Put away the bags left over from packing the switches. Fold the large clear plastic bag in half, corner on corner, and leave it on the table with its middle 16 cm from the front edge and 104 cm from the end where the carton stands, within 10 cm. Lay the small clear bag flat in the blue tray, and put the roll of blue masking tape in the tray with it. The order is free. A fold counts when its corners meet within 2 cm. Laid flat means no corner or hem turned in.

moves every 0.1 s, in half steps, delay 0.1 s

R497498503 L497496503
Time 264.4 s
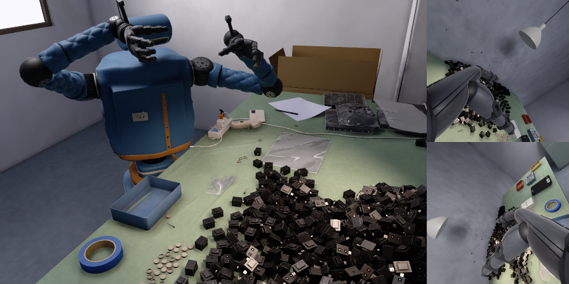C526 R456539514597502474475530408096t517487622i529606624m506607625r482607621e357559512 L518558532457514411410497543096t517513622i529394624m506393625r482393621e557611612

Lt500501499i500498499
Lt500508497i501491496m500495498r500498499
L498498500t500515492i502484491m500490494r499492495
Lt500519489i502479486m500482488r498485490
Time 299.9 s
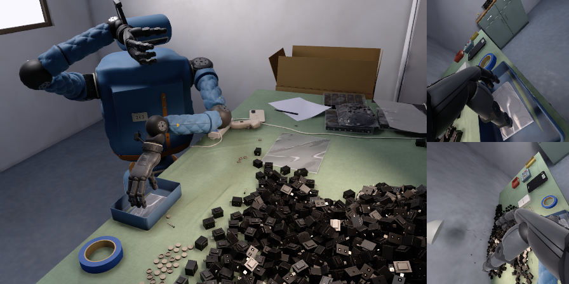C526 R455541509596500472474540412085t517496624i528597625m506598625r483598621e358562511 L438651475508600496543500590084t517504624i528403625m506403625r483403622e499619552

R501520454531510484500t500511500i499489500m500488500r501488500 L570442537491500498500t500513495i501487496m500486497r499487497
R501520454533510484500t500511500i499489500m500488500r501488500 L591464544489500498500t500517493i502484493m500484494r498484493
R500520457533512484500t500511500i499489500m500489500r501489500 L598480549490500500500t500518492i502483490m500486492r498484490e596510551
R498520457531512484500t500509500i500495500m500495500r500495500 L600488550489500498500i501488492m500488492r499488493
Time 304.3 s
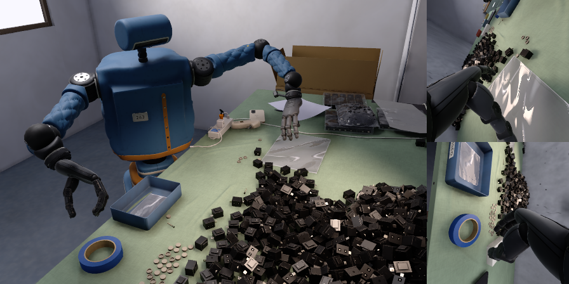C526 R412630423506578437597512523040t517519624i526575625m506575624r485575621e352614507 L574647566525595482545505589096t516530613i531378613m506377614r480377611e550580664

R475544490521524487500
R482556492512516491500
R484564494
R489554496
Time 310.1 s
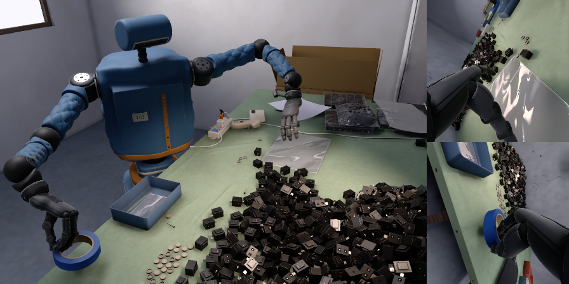C526 R398645417501586450600501503011t514528624i524554625m506556625r487549619e350617508 L574647566525595482545505589096t516530613i531378613m506377614r480377611e550580664

R539476567502464501500
R544490574504464499500t508530489m500490495e506522507
R549496577504464499500
R551500578502464501500
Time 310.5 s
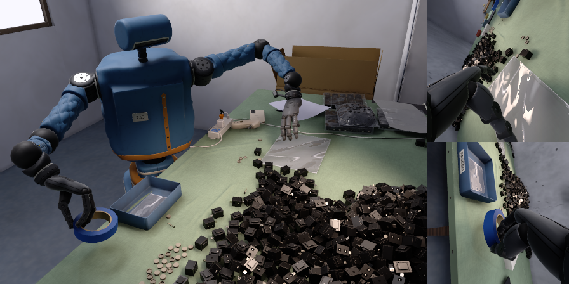C526 R408641432514587453595501531011t515527624i524554625m506556625r487549619e349621509 L574647566525595483545505589096t516530613i531378613m506377614r480377611e550580664

R550500579502466501500
R548500579504466499500
R548502579504464499500
R549500577502464500500
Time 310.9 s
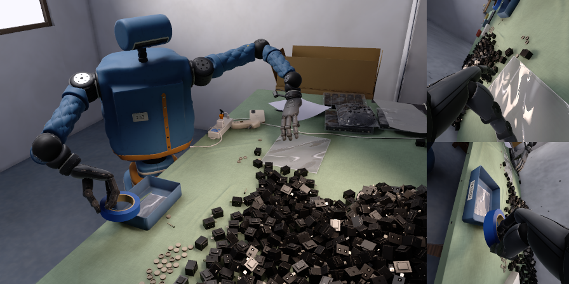C526 R420641449525588460584501555011t515527624i524554625m506556625r487549619e351625511 L574647566525595483545505589096t516530613i531378613m506377614r480377611e550580664

R551500574502464501500
R543498568504468501500t508530489
R536498557504474499500
R524498540502482500500
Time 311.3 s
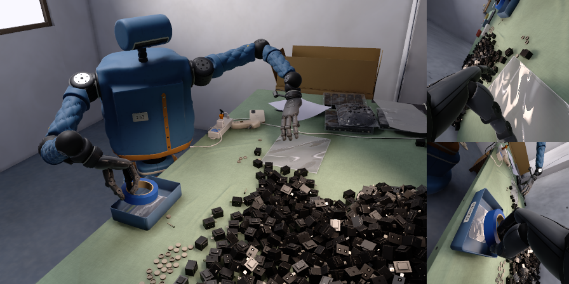C526 R431642465534589469567500574011t515527624i524554625m506556625r487549619e355627511 L574647566525595483545505589096t516530613i531378613m506377614r480377611e550580664

R514498523500490500500
R505498511500496500500
R499498504502498500500
hold
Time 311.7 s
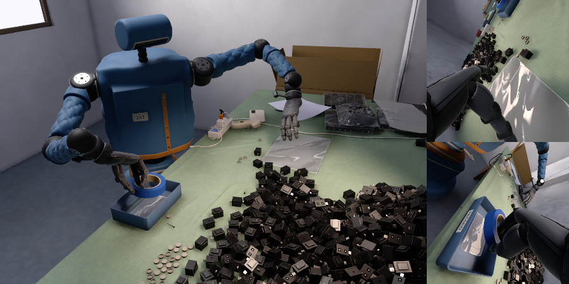C526 R434642469535589472562500579011t516527624i524554625m506555625r487549619e357627511 L574647566525595482545505589096t516530613i531378613m506377614r480377611e550580664

R496496501
hold
hold
Rt508530489i498481491m500491496
R496498501
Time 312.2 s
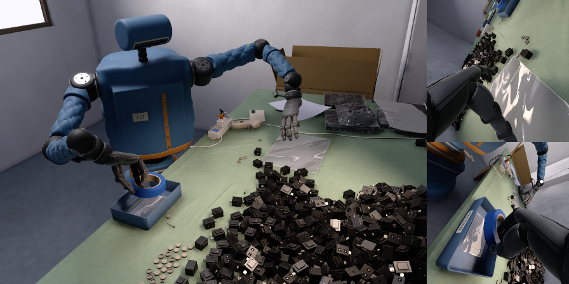C526 R434642469536589472562500579011t516527624i524554625m506555625r487549619e357627511 L574647566525595482545505589096t516530613i531378613m506377614r480377611e550580664

hold
hold
hold
R494510501498500492500
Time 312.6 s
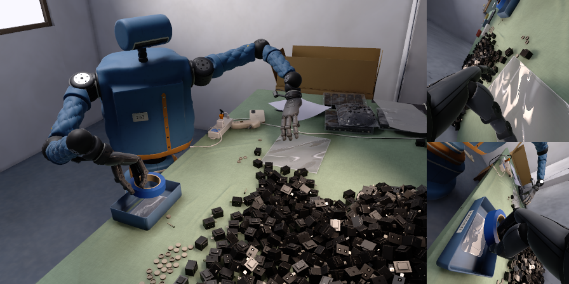C526 R434642469536589472562500579011t517527624i524554625m506555625r487549619e357627511 L574647566525595482545505589096t516530613i531378613m506377614r480377611e550580664

R492526500497500486500
R490542500496500484500
R492548502497500486500
R494552501e498534519
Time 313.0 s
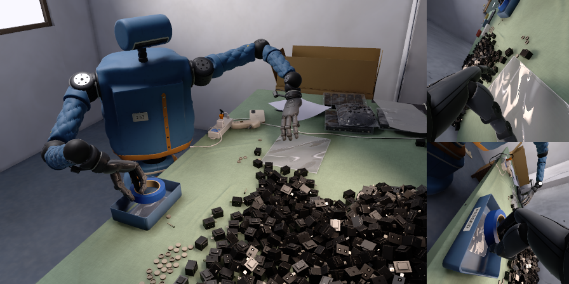C526 R433651469544584470561496579011t517527624i524554625m506555625r487549619e352634515 L574647566525595482545505589096t516530613i531378613m506377614r480377611e550580664

R496546501e506524515
R499532502
R499518502
R499508502
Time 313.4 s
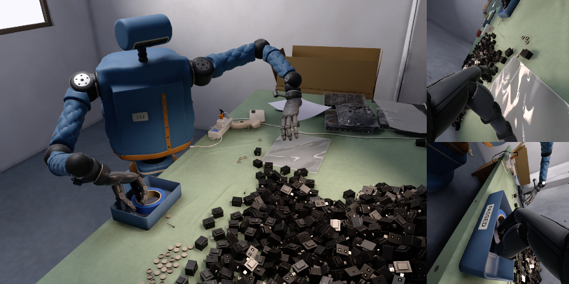C526 R432659469545584470561495579011t517527624i524554625m506555625r487549619e352638517 L574647566525595482545505589096t516530613i531378613m506377614r480377611e550580664

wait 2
R499498502t504516496i499490496m500496498
Rt499500500i500499500m500499500
Rt500499500i500501500m500501500r500501500
Rt500499500i500502500m500502500r500502500
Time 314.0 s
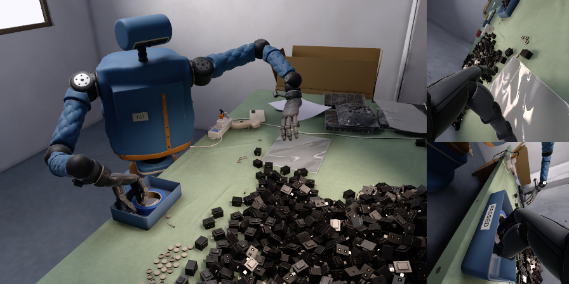C526 R433659469545584470561495579013t517526624i524555625m506555625r487549619e352638518 L574647566525595482545505589096t516530613i531378613m506377614r480377611e550580664

Rt501499500i500502500m500503500r500503500
Rt501498500i500503500m500503500r500504500
Rt501495499i501511499m500510500r499512501
Rt500496499i501512499m500511500
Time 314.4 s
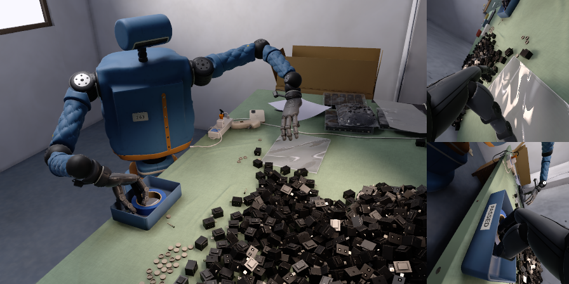C526 R433660469545584470561495579018t517523624i524557626m506558625r487552619e352638518 L574647566525595483545505589096t516530613i531378613m506377614r480377611e550580664

Rt500500499r499511501
Rt500504500i500503500r499508501
hold
hold
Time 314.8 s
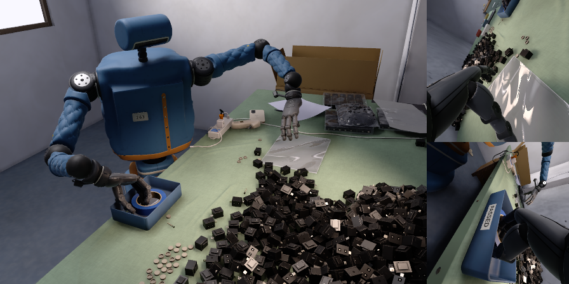C526 R433660469545584470561495579029t517523623i525569625m506569625r486567621e352638518 L574647566525595482545505589096t516530613i531378613m506377614r480377611e550580664

R496476501
R496454501
R496432501500500498500
R493420497
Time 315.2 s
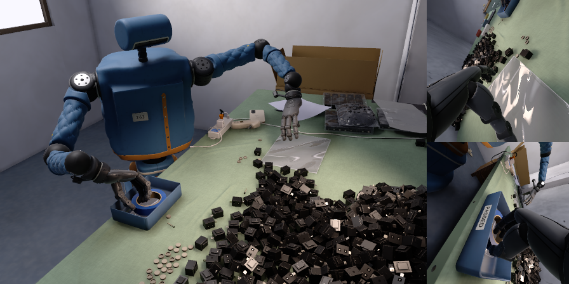C526 R432653469545584470561495579028t517524624i525568625m506569625r485569621e352635516 L574647566525595482545505589096t516530613i531378613m506377614r480377611e550580664

R474420486
R455428474
R435442462
R423454454
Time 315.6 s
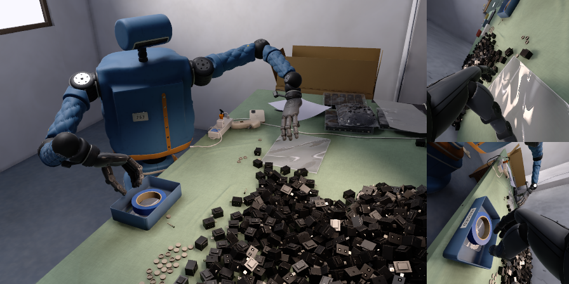C526 R427639466545584470561495579028t517524624i525568625m506569625r485569621e351629512 L574647566525595482545505589096t516530613i531378613m506377614r480377611e550580664

R425462454
R435466460
R455476474
R472486486
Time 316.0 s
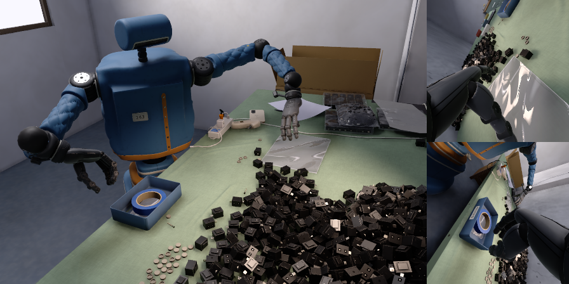C526 R411629455546584470561495579028t517524624i525568625m506569625r485569621e346618509 L574647566525595482545505589096t516530613i531378613m506377614r480377611e550580664

R488492495
hold
hold
hold
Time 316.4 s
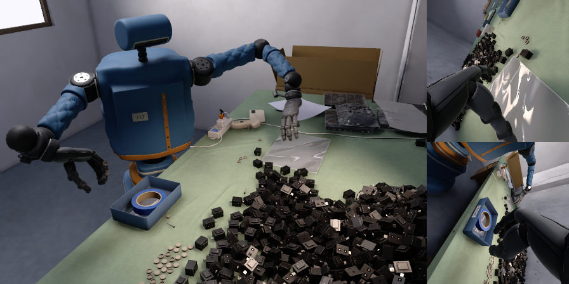C526 R409628454545584470561495579028t517524624i525568625m506569625r485569621e346617509 L574647566525595482545505589096t516530613i531378613m506377614r480377611e550580664

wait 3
R499500502
hold
R499498502
hold
L498498500
L502506500503500503500
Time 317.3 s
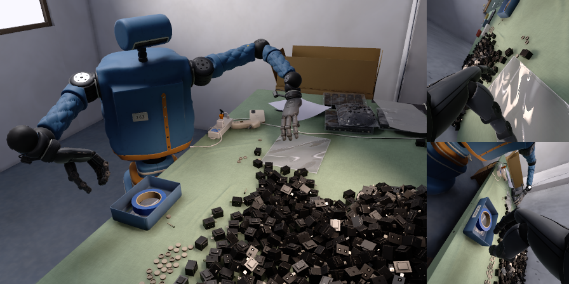C526 R409629454545584470561495579028t517524624i525568625m506569625r485569621e346617509 L574647566525595483545505589096t516530613i531378613m506377614r480377611e550580664

L505514497507500511500
L510526491512500518500
L514536490516500523500
L514542490516498525500
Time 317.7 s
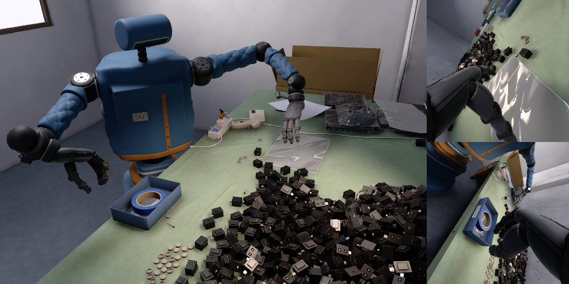C526 R409629454545584470561495579028t517524624i525568625m506569625r485569621e346617509 L575652564516598489544503590096t516530613i531378613m506377614r480377611e554587657

L512538491516498523500
L507532494510500516500
L504526499506500507500
L500522502502500501500
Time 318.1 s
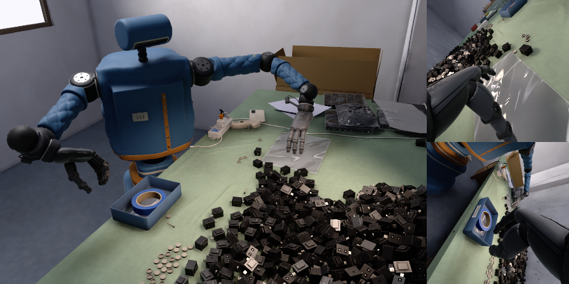C526 R409629454545584470561495579028t517524624i525568625m506569625r485569621e346617509 L577661563500600499544501590096t516530613i531378613m506377614r480377611e557594649

L498518500
L498510500
L499502502500500500500
L499496502
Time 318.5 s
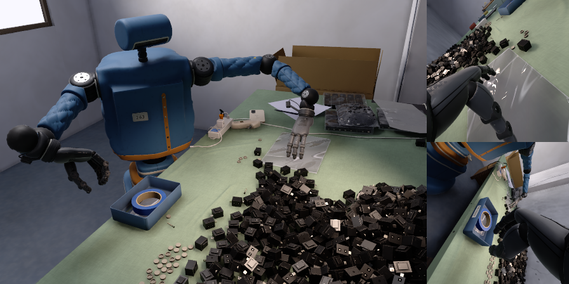C526 R409629454545584470561495579028t517524624i525568625m506569625r485569621e346617509 L578664563500600500544500590096t516530613i531378613m506377614r480377611e558595649

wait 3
L498498500
hold
L499500502
L499500502
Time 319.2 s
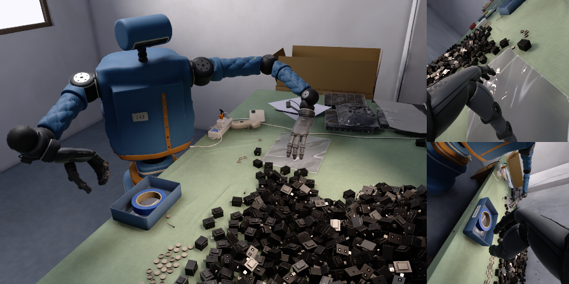C526 R409629454545584470561495579028t517524624i525568625m506569625r485569621e346617509 L578664563500600500544500590096t516530613i531378613m506377614r480377611e558595649

L498500500
L498502500
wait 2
Lm500501500
Lt501499501
hold
Lt501498501
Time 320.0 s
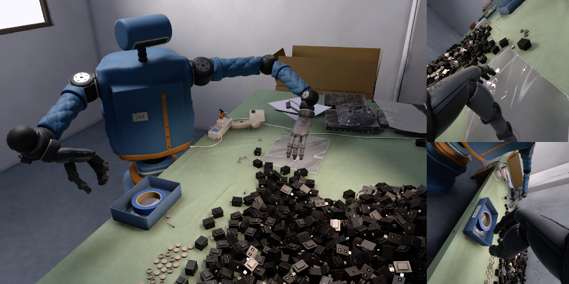C526 R409629454545584470561495579028t517524624i525568625m506569625r485569621e346617509 L578665563500600500544500590096t517531613i531378613m506376614r480377611e558596648

Lm500501501
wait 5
Lt500498502m500502501
hold
hold
hold
hold
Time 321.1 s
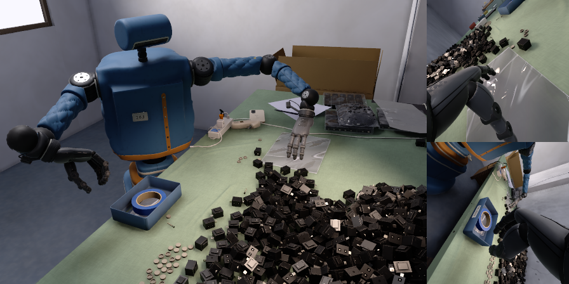C526 R409629454545584470561495579028t517524624i525568625m506569625r485569621e346617509 L578665563500600500544500590096t517529614i531378613m506377614r480377611e558596648

hold
Lt501499500
Lm500502501
hold
Lt500499500
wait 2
Lm500501501
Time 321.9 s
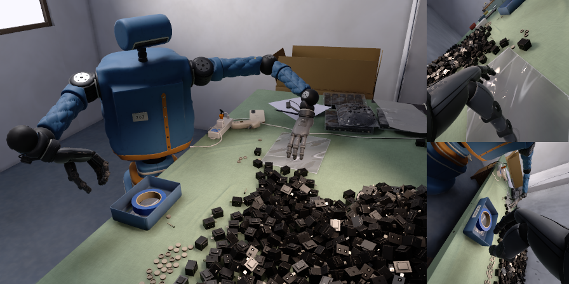C526 R409629454545584470561495579028t517524624i525568625m506569625r485569621e346617509 L578665562500600499544501590096t517529613i531378613m506377614r480377611e558596648

L499498502500500500500t500498502i500503502m500503502r500503502
Lt500497502i500502501m500501500r501506504
L499498502t500492505i500505503m500503501
Lt499486507i500507503m500505501r500504503
L497496503t500485507i500507503m500505502r500502501
